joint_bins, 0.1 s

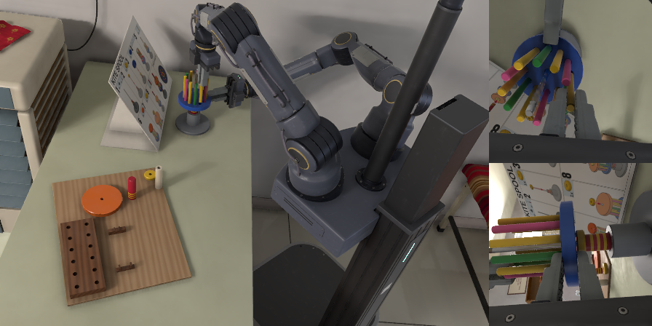R joints 21 91 37 71 52 43 -57, 577 110 110, 19 98 0, 0 0 -100, 14. L joints 4 44 19 79 -36 67 -70, 553 169 209, 0 0 -100, -99 13 0, 8. Torso joints 562. Base. Camera -441 1001 1100, 49 -54 -69, -64 -75 14

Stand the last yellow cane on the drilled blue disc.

128 128 128 128 128 128 128 0 128 129 127 129 127 126 129 0 128 128 128 128
